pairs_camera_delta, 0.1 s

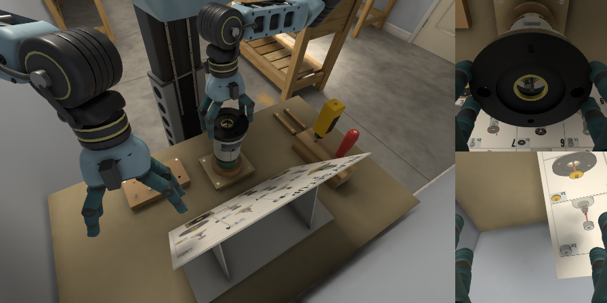R -142 91 362, 6 81 58, 96 -21 19, 112, tips 18 -66 131, 19 66 131, -19 66 131, -19 -66 131. L -1 -75 570, 5 69 72, 87 -39 31, 95, tips 19 55 132, 19 -56 132, -19 -56 132, -19 56 132. Base. Camera 1442, 2 -60 -80

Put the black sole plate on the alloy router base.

R: position x=+0 y=+0 z=+0 thumb thumb_x=+0 thumb_y=+0 thumb_z=+0 index index_x=+0 index_y=+0 index_z=+0 middle middle_x=+0 middle_y=+1 middle_z=+0 ring ring_x=+0 ring_y=+0 ring_z=+0 | L: position x=+0 y=+1 z=+2 rotation rx=-0.3 ry=-0.1 rz=+0.2 grip=-15 thumb thumb_x=+0 thumb_y=-18 thumb_z=+2 index index_x=+0 index_y=+27 index_z=+2 middle middle_x=+0 middle_y=+27 middle_z=+1 ring ring_x=+0 ring_y=-28 ring_z=+2 | base forward=+0 left=+0 turn_left=+0.0
